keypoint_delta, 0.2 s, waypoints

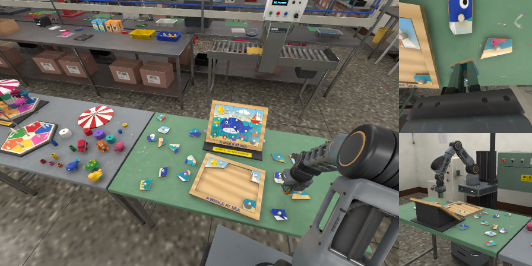R 394 691 316, 0 100 0, 100 0 -8, 11. Base. Camera 776, 0 74 68, 100 0 0

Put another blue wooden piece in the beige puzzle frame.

R368510497513500507488500494 B500500500
